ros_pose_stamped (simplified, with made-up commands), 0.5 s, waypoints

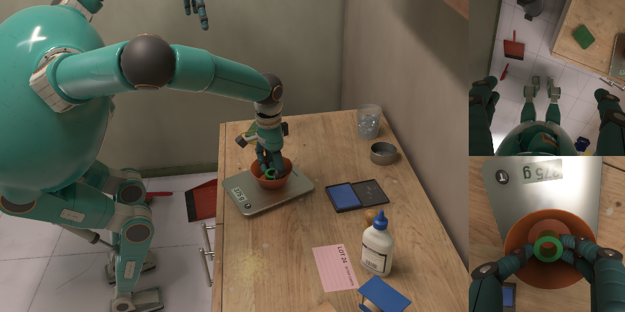R 485 -405 48, -1 -1 -100, -4 100 -1, 32, tips 0 -25 146, 12 25 146, -12 24 147. L 439 -22 343, 0 0 -100, 0 -100 0, 126, tips 0 75 145, 12 -74 147, -12 -74 147. Camera 199 -1211 738, 19 78 -59, 94 -31 -11
right_pose: {position: {x: 0.4847, y: -0.4052, z: 0.0481}, orientation: {x: 0.020, y: -1.000, z: 0.003, w: 0.003}}
right_gripper: {position: 0.0324}
right_thumb: {thumb_x: 0.0000, thumb_y: -0.0247, thumb_z: 0.1456}
right_index: {index_x: 0.0115, index_y: 0.0250, index_z: 0.1464}
right_middle: {middle_x: -0.0115, middle_y: 0.0245, middle_z: 0.1466}
left_pose: {position: {x: 0.4387, y: -0.0219, z: 0.3432}, orientation: {x: 1.000, y: 0.000, z: 0.000, w: 0.000}}
left_gripper: {position: 0.1261}
left_thumb: {thumb_x: 0.0000, thumb_y: 0.0751, thumb_z: 0.1454}
left_index: {index_x: 0.0115, index_y: -0.0740, index_z: 0.1466}
left_middle: {middle_x: -0.0115, middle_y: -0.0740, middle_z: 0.1466}

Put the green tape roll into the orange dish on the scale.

right_pose: {position: {x: 0.4845, y: -0.4053, z: 0.0479}, orientation: {x: 0.020, y: -1.000, z: 0.003, w: 0.003}}
right_gripper: {position: 0.0391}
right_thumb: {thumb_x: 0.0000, thumb_y: -0.0274, thumb_z: 0.1457}
right_index: {index_x: 0.0115, index_y: 0.0291, index_z: 0.1463}
right_middle: {middle_x: -0.0115, middle_y: 0.0286, middle_z: 0.1464}
left_pose: {position: {x: 0.4387, y: -0.0220, z: 0.3432}, orientation: {x: 1.000, y: 0.000, z: 0.000, w: 0.000}}
